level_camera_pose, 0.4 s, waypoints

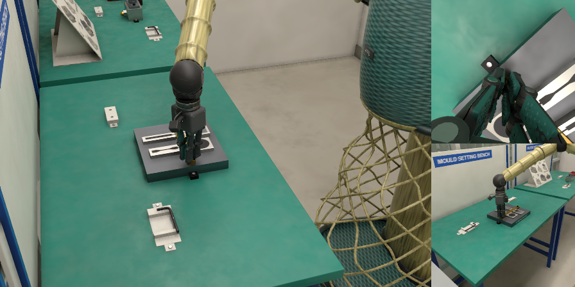R -71 790 1129, 1 100 0, -72 1 69, 9. Camera 852, 0 56 83, 100 0 0
R482697532501600500428501569009

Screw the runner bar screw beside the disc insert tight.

R482697532501600500431501573000
